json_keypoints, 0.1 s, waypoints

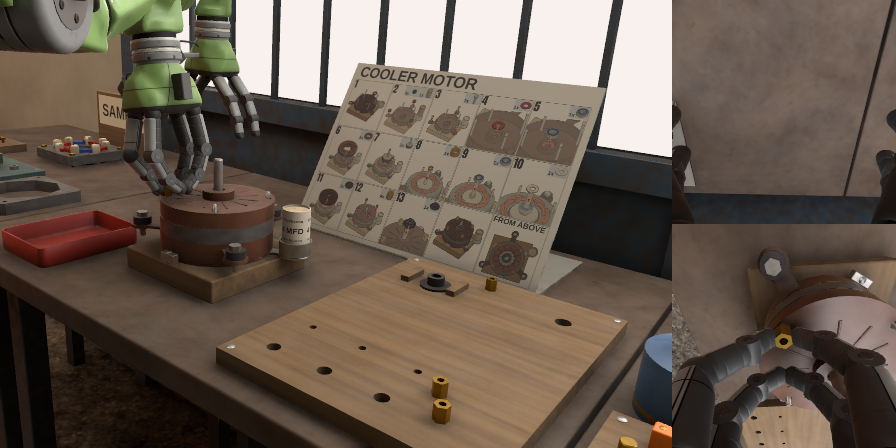R 313 54 102, 5 -17 -98, 96 28 0, 8, tips 18 -12 146, 18 12 146, -18 6 146, -18 -4 146. L 483 328 125, 0 0 -100, -31 95 0, 126, tips 19 86 139, 18 -86 139, -18 -86 139, -18 87 139. Base. Camera 40 -710 307, 54 78 -30, 83 -55 6
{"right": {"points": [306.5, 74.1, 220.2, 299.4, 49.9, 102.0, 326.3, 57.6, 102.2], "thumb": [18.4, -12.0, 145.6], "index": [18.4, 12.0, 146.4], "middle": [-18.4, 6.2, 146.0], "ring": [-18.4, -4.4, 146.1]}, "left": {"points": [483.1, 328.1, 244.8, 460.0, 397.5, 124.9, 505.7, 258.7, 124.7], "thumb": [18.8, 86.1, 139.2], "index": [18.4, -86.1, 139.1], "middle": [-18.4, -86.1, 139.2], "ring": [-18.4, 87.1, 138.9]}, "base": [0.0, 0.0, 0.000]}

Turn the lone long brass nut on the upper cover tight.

{"right": {"points": [307.0, 74.3, 220.7, 297.4, 54.0, 102.4, 317.4, 53.7, 102.5], "thumb": [18.4, 0.3, 140.0], "index": [18.4, -7.2, 137.4], "middle": [-18.4, -12.3, 136.5], "ring": [-18.4, 14.8, 135.6]}, "left": {"points": [482.6, 328.5, 245.3, 459.7, 398.1, 125.4, 505.3, 259.3, 125.1], "thumb": [18.8, 86.7, 138.9], "index": [18.4, -86.7, 139.3], "middle": [-18.4, -85.4, 139.7], "ring": [-18.4, 86.5, 139.1]}, "base": [0.4, 0.2, 0.000]}
